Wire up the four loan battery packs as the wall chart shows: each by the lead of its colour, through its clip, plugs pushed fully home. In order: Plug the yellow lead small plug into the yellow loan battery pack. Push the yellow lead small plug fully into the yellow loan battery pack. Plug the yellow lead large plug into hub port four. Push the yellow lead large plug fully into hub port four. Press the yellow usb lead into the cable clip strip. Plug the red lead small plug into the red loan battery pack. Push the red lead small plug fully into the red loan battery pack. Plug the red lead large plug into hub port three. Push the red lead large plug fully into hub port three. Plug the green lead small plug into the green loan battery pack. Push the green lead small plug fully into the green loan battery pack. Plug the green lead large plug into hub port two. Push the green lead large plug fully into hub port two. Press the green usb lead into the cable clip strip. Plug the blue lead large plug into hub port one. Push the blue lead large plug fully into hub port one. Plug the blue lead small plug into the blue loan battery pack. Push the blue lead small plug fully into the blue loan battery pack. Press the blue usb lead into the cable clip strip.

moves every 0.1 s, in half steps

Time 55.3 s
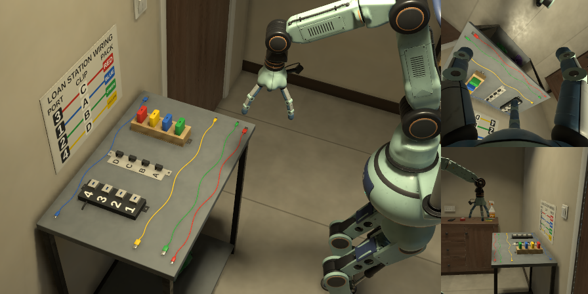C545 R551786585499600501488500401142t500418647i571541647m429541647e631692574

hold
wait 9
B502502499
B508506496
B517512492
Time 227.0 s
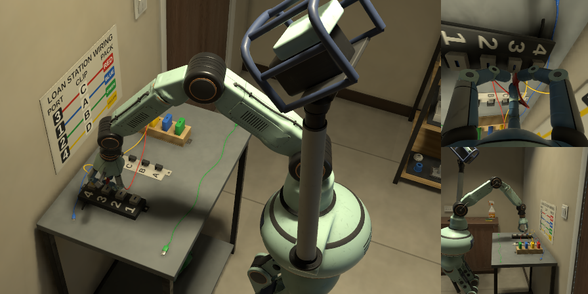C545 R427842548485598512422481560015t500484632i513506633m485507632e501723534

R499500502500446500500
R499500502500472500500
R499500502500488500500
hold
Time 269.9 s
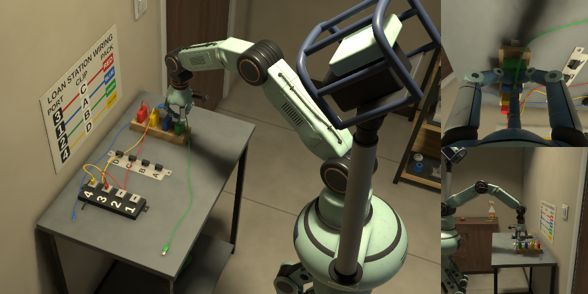C545 R481833617500600500428500431000t500492631i508504632m494503632e538733565

Rt500508496i488493492m511494492
Rt500509495i487493491m512493491
R500508500
R500504500i486492490m512493490
R500504500t500504497i492495494m507496494
Rt500494500i502501498m496502498
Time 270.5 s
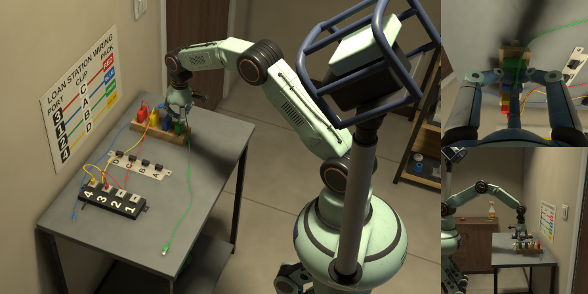C545 R481833617500600500428500431000t500492631i508505632m494504632e538733565

Rt500488501i510505500m489506500
Rt500487502i512507501m487508501
hold
Rt500497500i504503501m495503501
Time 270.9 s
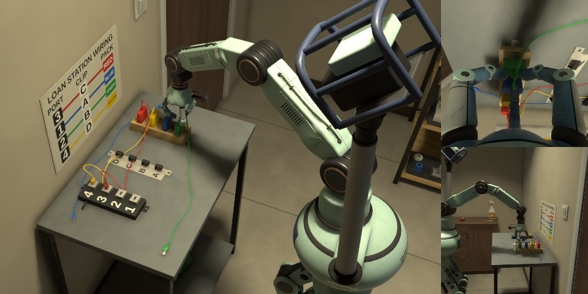C545 R481834617500600500428500431026t500479633i518511632m482511632e538733565

hold
R497496501
R482484504
R465466509
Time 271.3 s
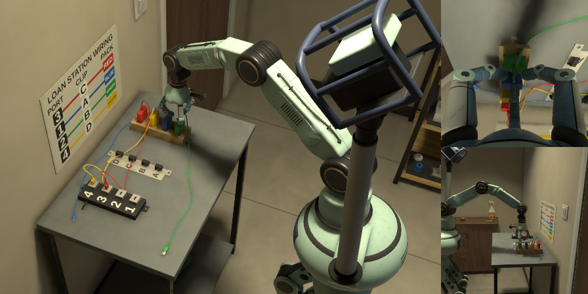C545 R479831618500600500428500431027t500479632i518511633m481511632e537734565

R464444511
R474432508
R486448503
R496474499500502500500
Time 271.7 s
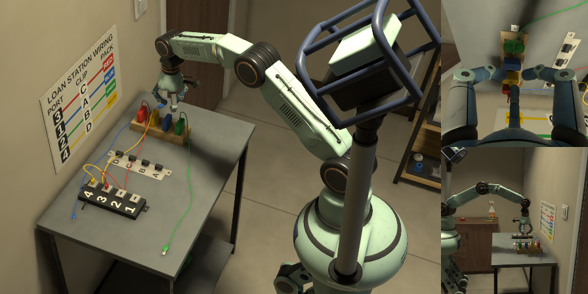C545 R474820619500600500428500431027t500479632i518511633m481511632e536735564

R499482491500508500500
R501480479500514500500
R504482455498528499500
R504488429497544501500
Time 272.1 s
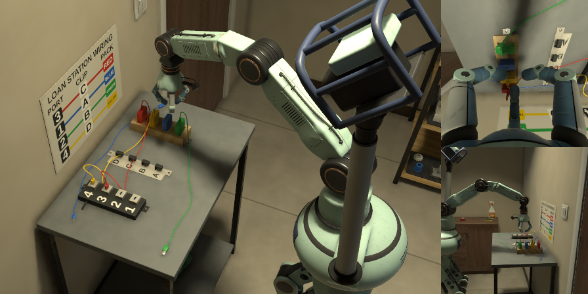C545 R474816612500600499417499444027t500479632i518511633m481511632e537729561

R504496412497554501500
R504504406496560499500
R504510406494560498500
R504512406494560498500
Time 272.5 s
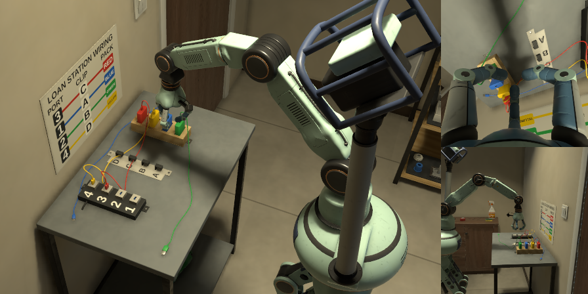C545 R475817594499600498402498479027t500479632i518511633m481511632e540719551

R505512404496562499500i500499500
R505510404496562499500
R505510404494562498500
R504512406494562498500
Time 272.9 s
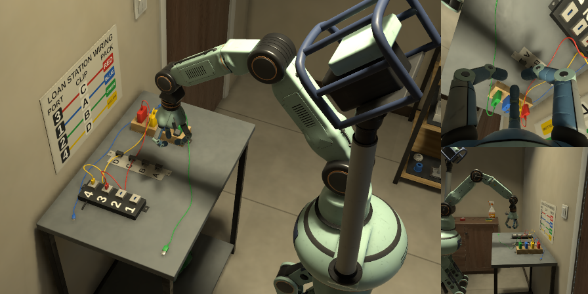C545 R476820571498600495405499531027t500479632i518510632m481511632e542712542

R504512406494560498500
R505512404495560496500
R506512405493562495500
R506510405493562495500
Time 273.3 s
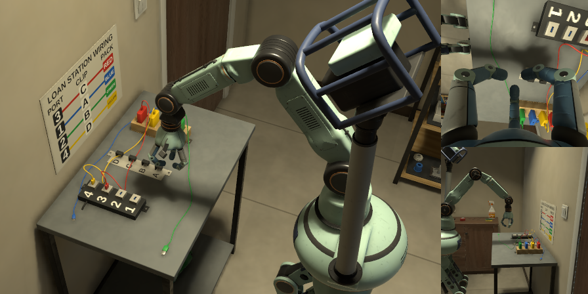C545 R477822549497600493429503571027t500479632i518510632m481511632e543708533

R506510406495560496500
R504512406495560496500
R505512404493562495500
R505512402493562495500
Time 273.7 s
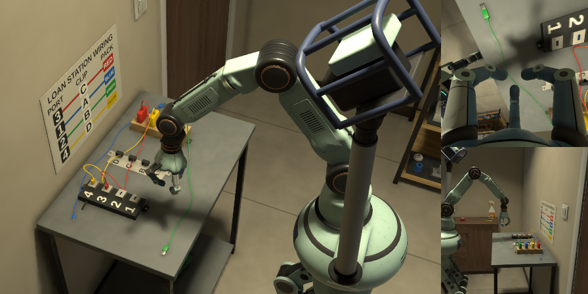C545 R478825529496599490468508594027t500479632i518510632m481511632e544706525

R505512404493560495500
R504512406494560494500
R504516406494560494500
R506526406494560494500
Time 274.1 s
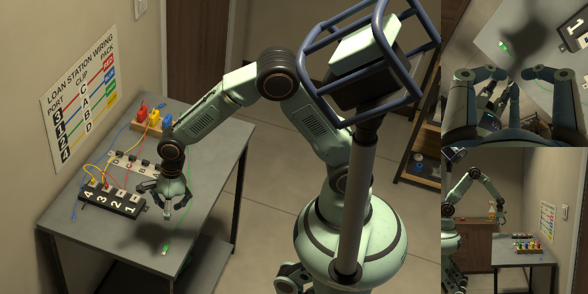C545 R479828508495599488513512598027t500479632i518510632m481511632e543705517

R506544424493550495500
R504562440495538496500
R501566468496522499500
R500564489
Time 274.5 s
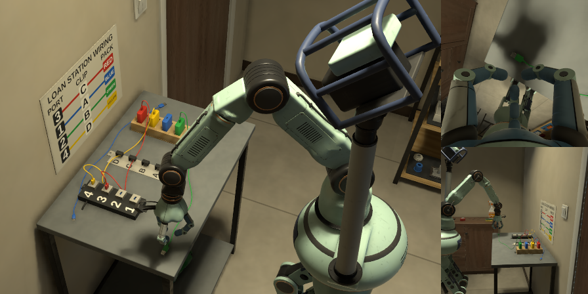C545 R479841497495599486537515592027t500479632i518510632m481511632e536711512

R501552498
R502538501500500500500
R502530501
R500526500
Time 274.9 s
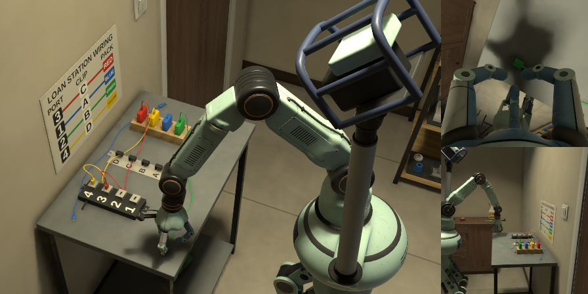C545 R479850497495599486537515592027t500479632i518510632m481511632e531716511

R500518500
R500508500
hold
hold
hold
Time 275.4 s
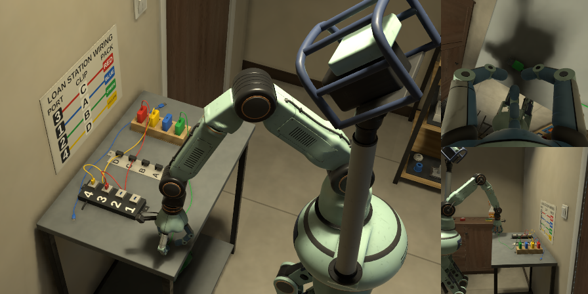C545 R479851497495599486537515592027t500479632i518510632m481511632e530718511

R485514499
R473526499500502500500
R479528499
R492520499
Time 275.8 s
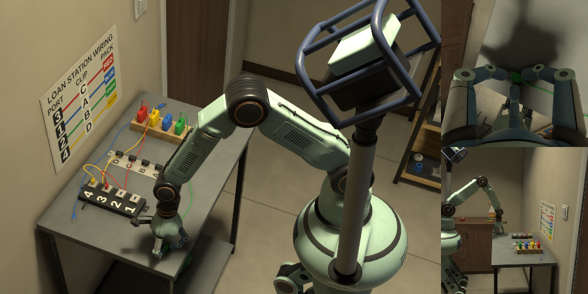C545 R475856497495599486537515592027t500479632i518510632m481511632e526722511

R500514500
R500510500
hold
Rt500500501
R500502500
hold
Rt500504501i496498500m504498500
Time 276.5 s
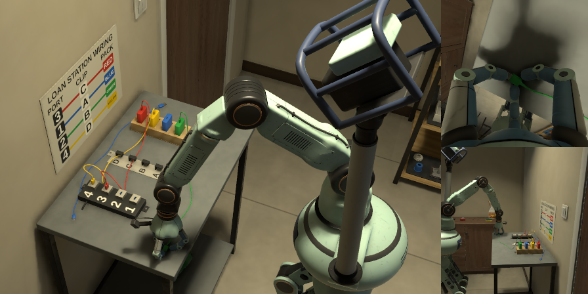C545 R475858497494599486537515592026t500479632i518510632m481511632e525723511

hold
Ri496498500m504498500
Rt500504500i496498500m504497500
Rm499500500
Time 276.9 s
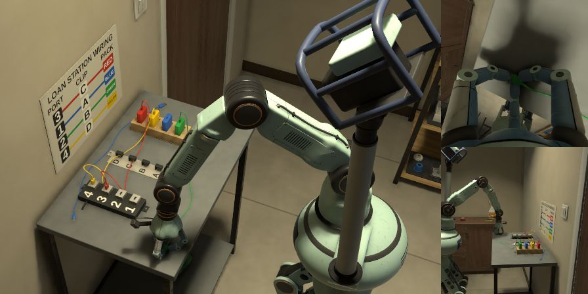C545 R475857496494599486537515592019t500482632i514508632m485509633e525723511

Rt500503500i499500500m499500500
Rt500503501
Rt500499500i498499499m503499499
Rt500500499i496497497m505497497
hold
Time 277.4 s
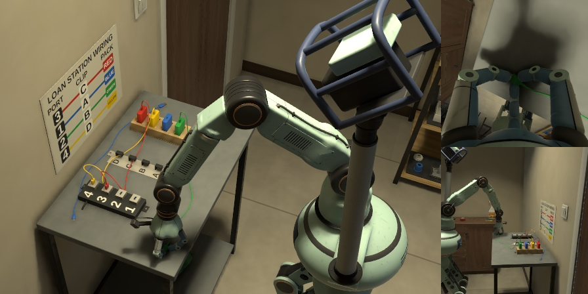C545 R475857497494599486537515592016t500484631i513507632m485508632e525723511

Rt500501500i496498498m505498498
hold
hold
R500472500
R500436500
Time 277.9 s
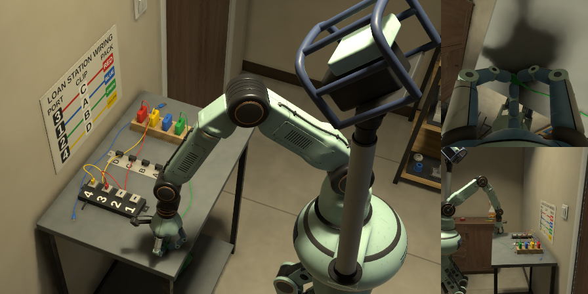C545 R475855497494599486537515592015t500485631i513506632m486507632e526722511

R499402502503498499500
R497380503507496498500
R495370502510494495500
R494366504511494493500
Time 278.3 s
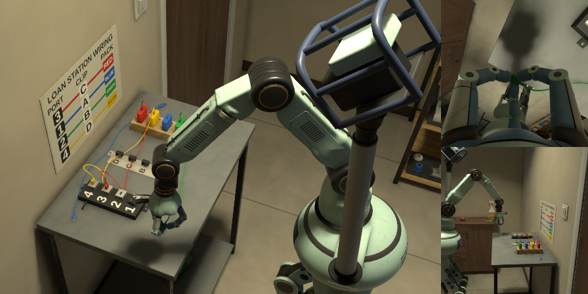C545 R475827497496600491535509593015t500485631i513506632m486507632e539709511

R492368506512492496500
R483372505512492496500
R459380507510492495500
R431396509506490496500
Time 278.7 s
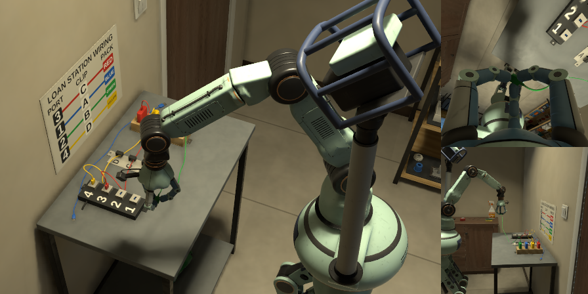C545 R469801499499600499529502596015t500485631i513506632m486507632e547702511

R406420509503488497500
R390440510503488499500
R407462509501492498500
R432476507500494500500
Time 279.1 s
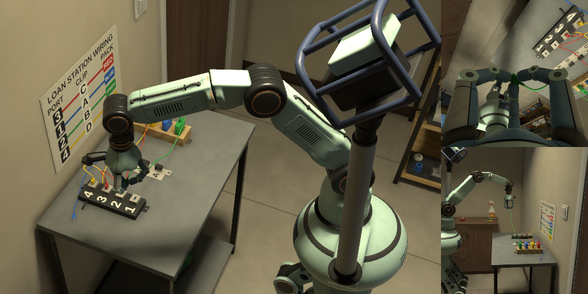C545 R449788501500600500522500597015t500485631i513506632m486507632e535712510

R461486503
R480494501
hold
hold
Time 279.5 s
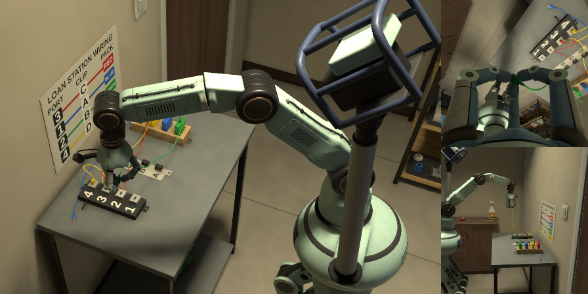C545 R445787501500600500521500598015t500485631i513506632m486507632e530717509

hold
hold
hold
hold
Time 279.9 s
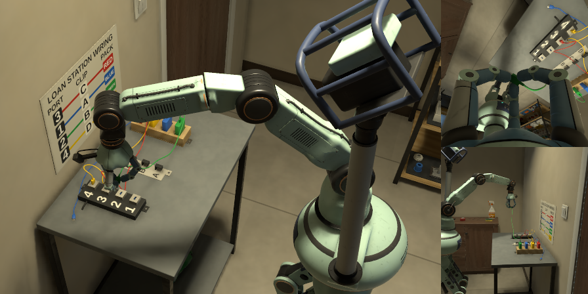C545 R445787501500600500521500598015t500485631i513506632m486507632e530717509

hold
hold
hold
hold
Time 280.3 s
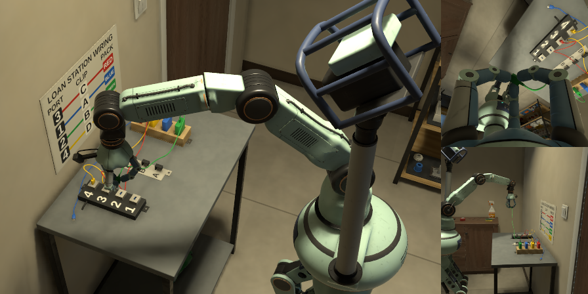C545 R445787501500600500521500598015t500485631i513506632m486507632e531717509

hold
hold
B502499500
B513496500
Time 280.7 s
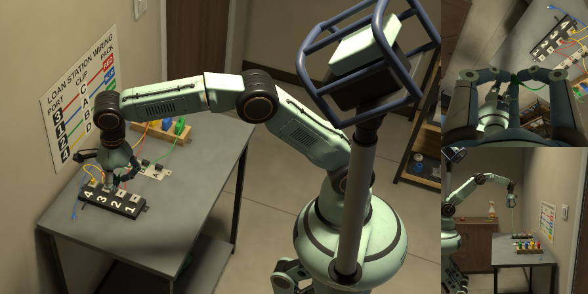C545 R445787502499600500521500598015t500485631i513506632m486507632e530717509

B528492500
B541488499
B548486499
B547487500
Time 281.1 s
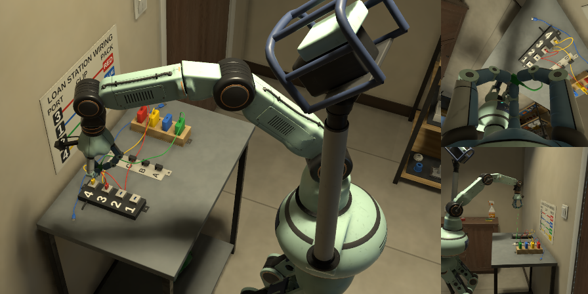C545 R429787514500600500521500598015t500485631i513506632m486507632e517717519

B538489500
B522494500
hold
hold
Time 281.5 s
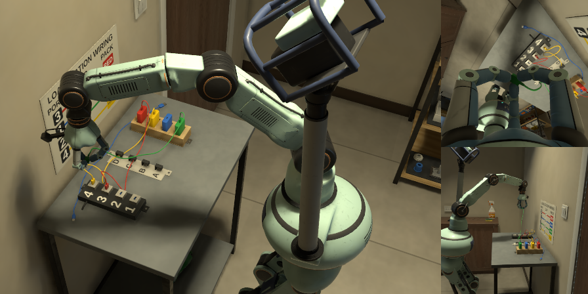C545 R422787519500600500521500598015t500485631i513506632m486507632e508717527

hold
hold
hold
hold
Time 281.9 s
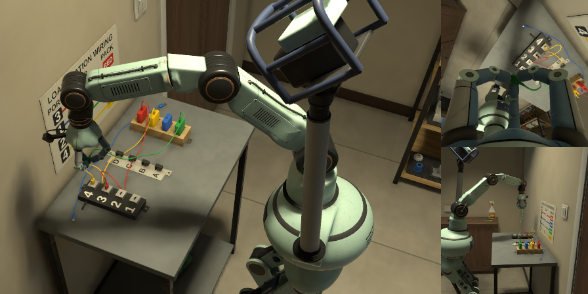C545 R422787518500600500521500598015t500485631i513506632m486507632e508717526

hold
hold
hold
hold
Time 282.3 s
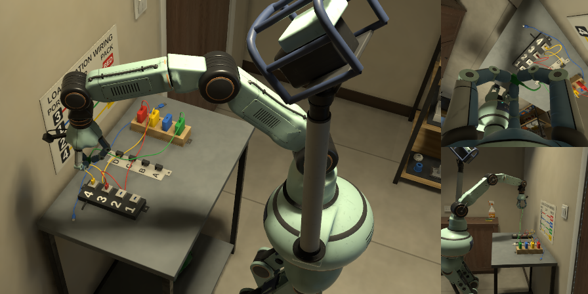C545 R422787518500600500521500598015t500485631i513506632m486507632e508717526

hold
hold
hold
R491504507
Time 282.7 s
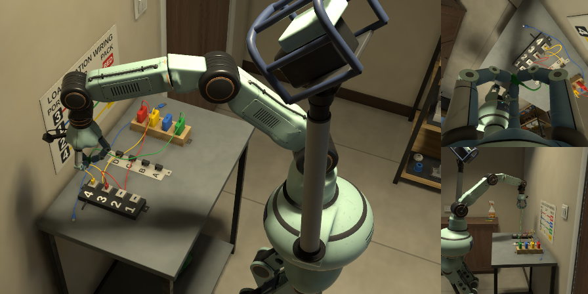C545 R422787518500600500521500598015t500485631i513506632m486507632e508717526

R483510517
R489524530
R500540540
R513560553
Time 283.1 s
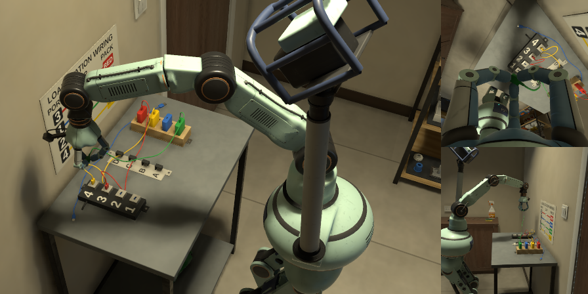C545 R421794526500600500521500598015t500485631i513506632m486507632e506719529

R526576564
R538582565503504499500
R548584562507508498500
R560582553511512498500
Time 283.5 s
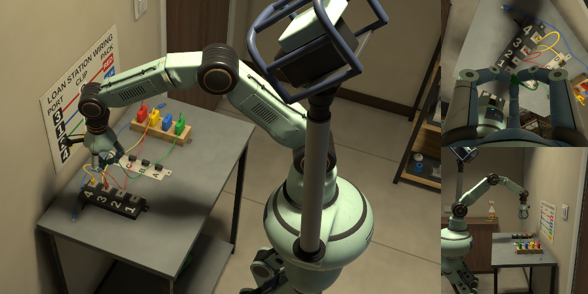C545 R428810538501600502524498597015t500485631i513506632m486507632e508717534

R565576544512516496500
R567578543512516496500
R562580539514514497500
R544576531510510497500
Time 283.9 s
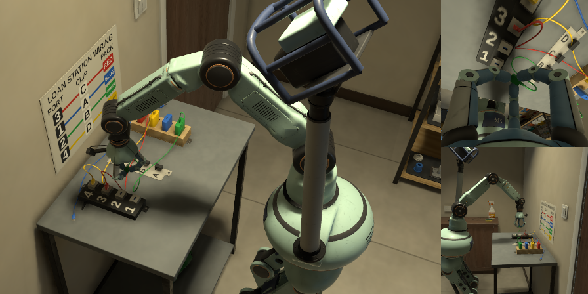C545 R444830549504599512536488593015t500485631i513506632m486507632e510715537

R525568520505506498500
R511552510
R504536506
R502530505
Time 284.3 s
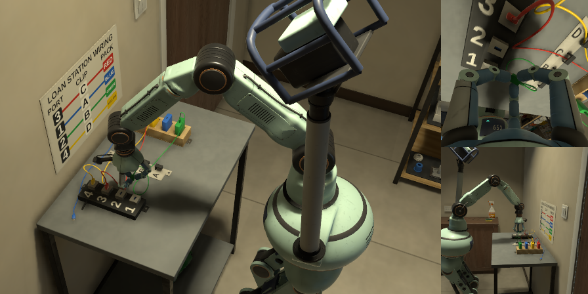C545 R446840551506599513537486592015t500485631i513506632m486507632e506720538

R501526504
R501518503
R500508500
hold
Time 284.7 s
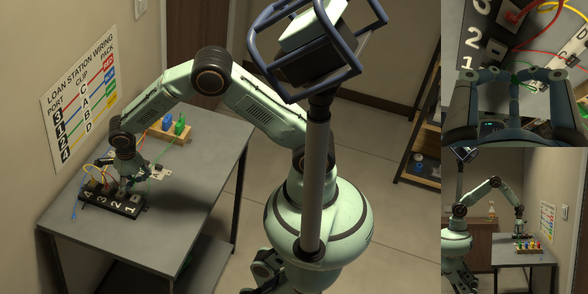C545 R446844551505599513537486592015t500485631i513506632m486507632e505722539

R500500500
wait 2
R487502500m503499498
R475506499
R470516500t500499500
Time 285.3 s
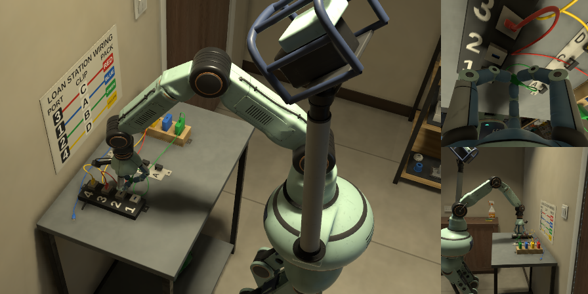C545 R444844551505599513537486592015t500485631i513506632m486507632e503724538

R477522500m503500499
R487520500
R497512501i497500499
R500506500
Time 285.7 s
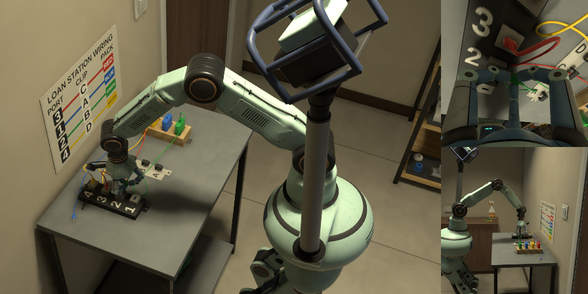C545 R441848552506599513537486592015t500484631i513506632m485507632e500728539

hold
hold
hold
R502502501
R502504501
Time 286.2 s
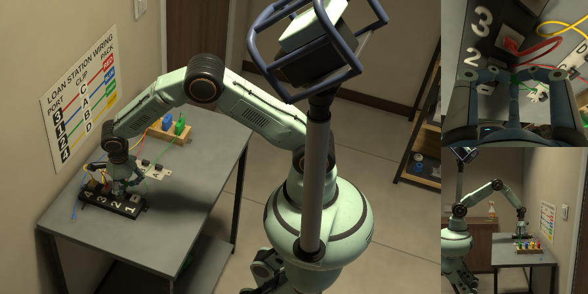C545 R441848552505599513537486592015t500484631i513506633m485507632e500728539

R500504500
Rt500500501
hold
hold
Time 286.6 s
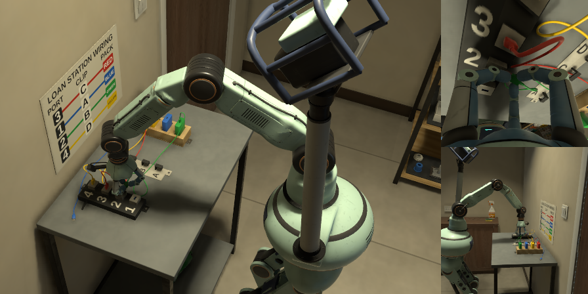C545 R441849551505599513537486592015t500485631i513506633m485507632e500728539

hold
R501500496
R501500492
R499498491
R498494493503500499500
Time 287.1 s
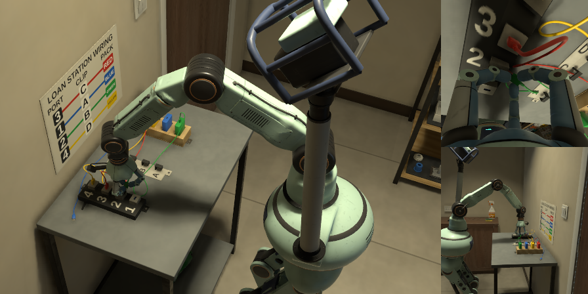C545 R441848550505599513537486592015t500485631i513506633m485507632e500728538

R498492495
R498494495
R499498497502500501500
hold
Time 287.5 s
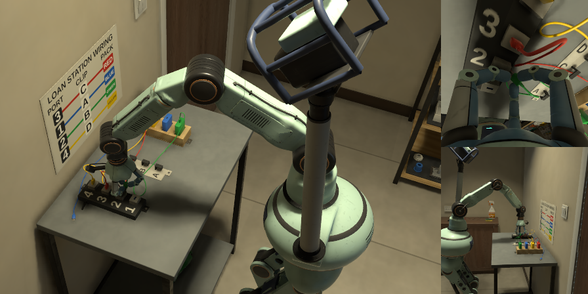C545 R440847550506599514537485592016t500484632i513507633m485507633e500727537

hold
R498496495
R496494488503500499500
R495494485
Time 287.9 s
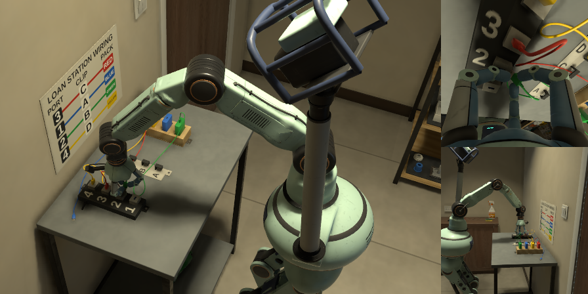C545 R440847549506599515537484591016t500484632i513507633m485508633e500727536

R493496485503500499500
R494498487503500499500
R495500490503500499500
R498490495
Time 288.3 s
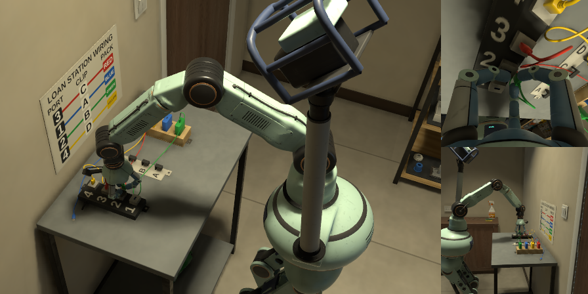C545 R439846546507598517537482591016t500484632i514506633m485508633e500728534

R501480498500496500500
R501480496500470500500
R502488494500438500500
R500492494500418500500
